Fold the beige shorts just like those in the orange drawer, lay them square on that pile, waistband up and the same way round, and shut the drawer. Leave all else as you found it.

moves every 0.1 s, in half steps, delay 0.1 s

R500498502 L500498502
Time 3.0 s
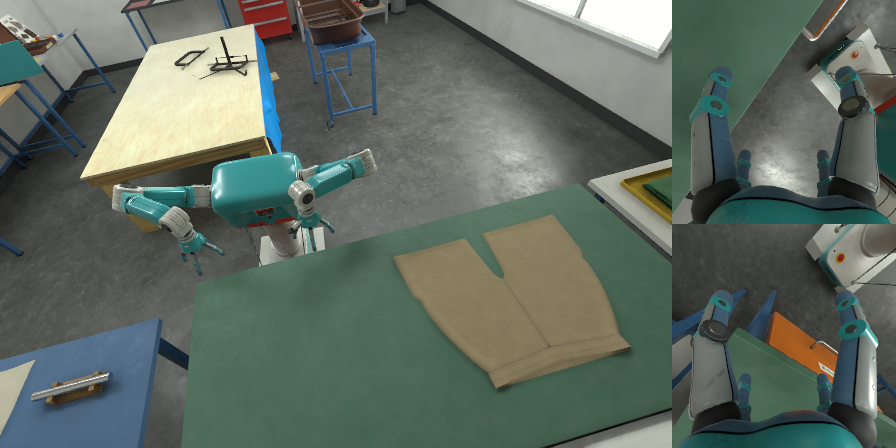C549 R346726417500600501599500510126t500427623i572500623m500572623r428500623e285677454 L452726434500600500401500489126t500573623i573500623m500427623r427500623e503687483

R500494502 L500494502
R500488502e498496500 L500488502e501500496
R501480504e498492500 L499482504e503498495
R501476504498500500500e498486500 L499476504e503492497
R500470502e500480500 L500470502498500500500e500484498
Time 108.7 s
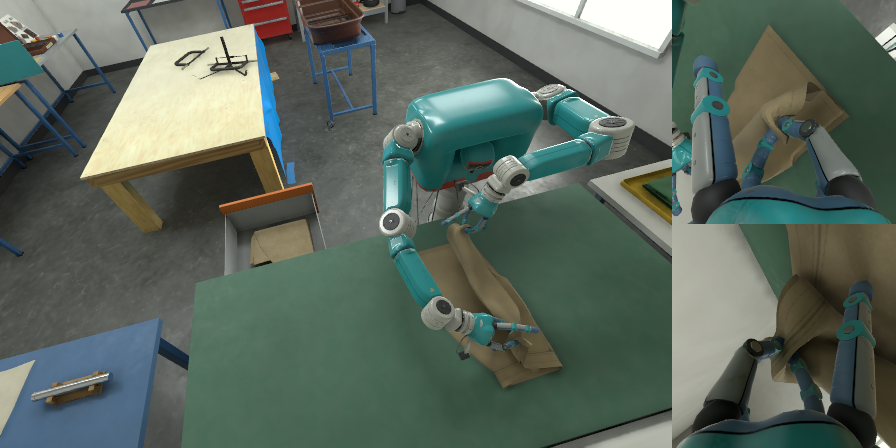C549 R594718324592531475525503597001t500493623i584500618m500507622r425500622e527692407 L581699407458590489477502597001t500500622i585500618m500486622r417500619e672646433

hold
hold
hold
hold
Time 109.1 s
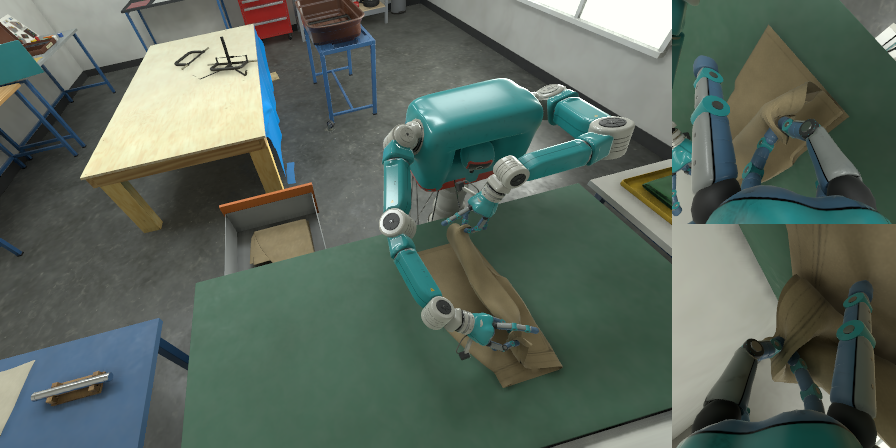C549 R594718324592531475525503597001t500493623i584500618m500507622r425500622e527692407 L581699407458590489477502597001t500500622i585500618m500486622r417500619e672646433

hold
Rt500523483i501500499m500471477r499500500
Rt500508492i504500497m500487489r493500497
Rt500482499i507500495m500515500r488500494
Rt500472500i513500489m500531501r483500489
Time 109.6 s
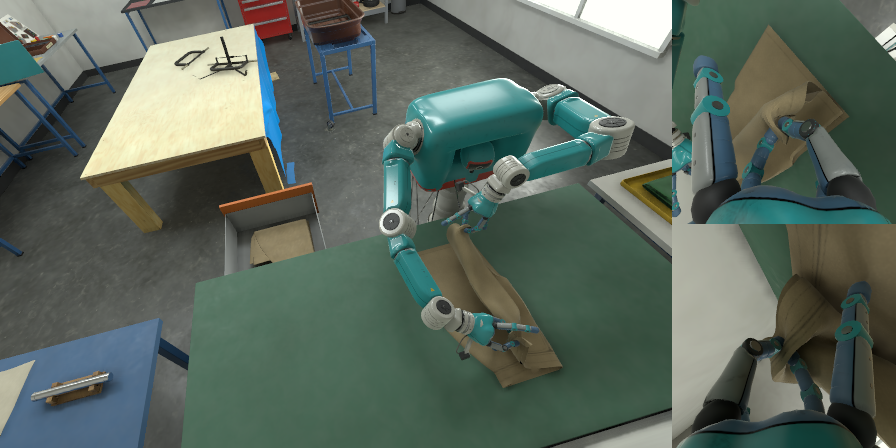C549 R594718324592531475525503597001t500492623i583500619m500507621r421500620e527692407 L581699407458590489477502597001t500500622i585500618m500486622r417500619e672646433

Rt500471501m500536502r486500490
Rt500479500i508500493m500526501r490500492
Rt500490500m500512500
Rt500496500m500502500
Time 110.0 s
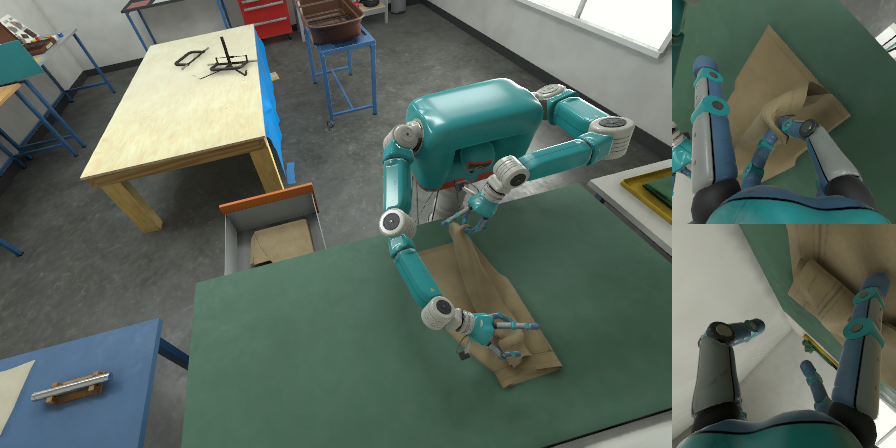C549 R594717324592531475525503597064t500462623i592500612m500540623r406500610e527692407 L581699407458590489477502597001t500500622i585500618m500486622r417500619e672646433

hold
hold
R498496502
R494496500
R486496499
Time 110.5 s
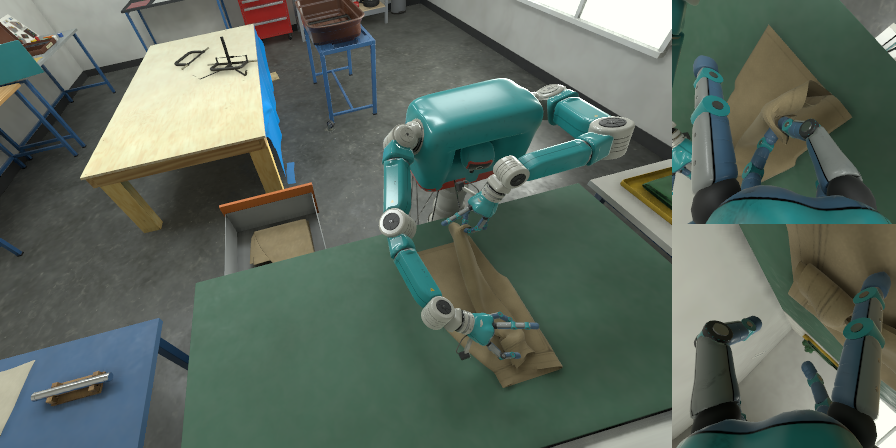C549 R594717324592531475525503597066t500460623i592500612m500540623r404500609e527692407 L581699407458590489477502597001t500500622i585500618m500486622r417500619e672646433

R480496499
R472496501
R456496500
R442494499
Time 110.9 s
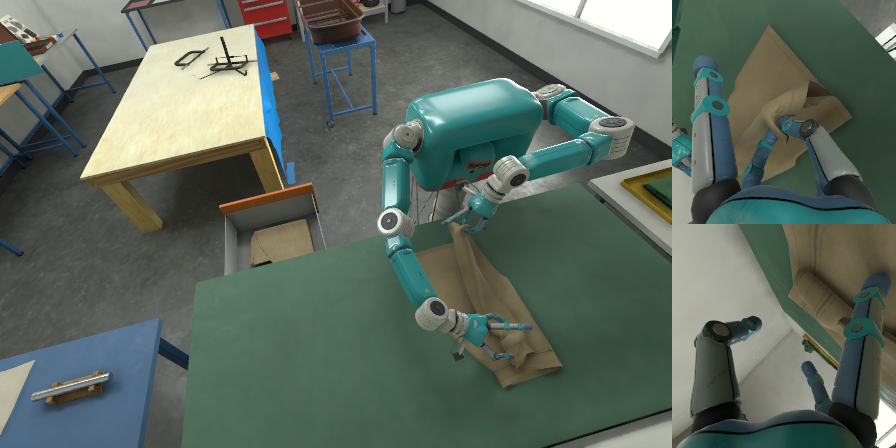C549 R589717324592531475525503597066t500460623i592500612m500540623r404500609e525691407 L581699407458590489477502597001t500500622i585500618m500486622r417500619e672646433

R436494499
R436494499
R436494497
R440490501498500502500
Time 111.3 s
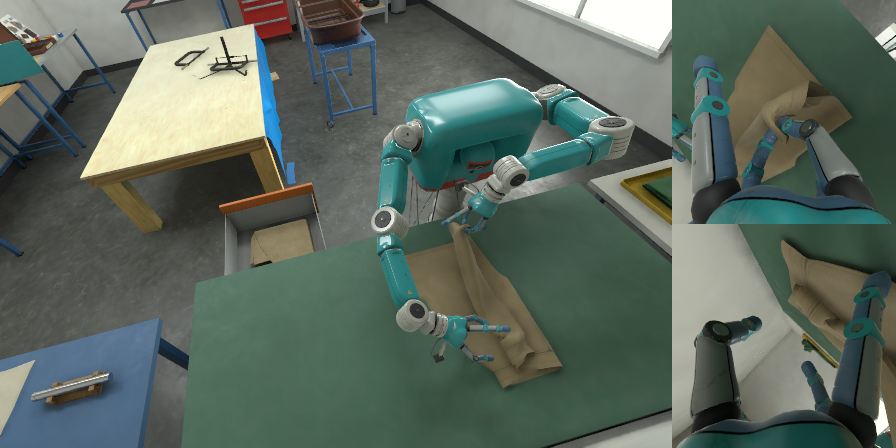C549 R575717323592531475525503597066t500460623i592500612m500540623r404500609e521690408 L581699407458590489477502597001t500500622i585500618m500486622r417500619e672646433

R448484511495498514500
R457480520493496526500
R463476526494496530500
R465474528494498532500
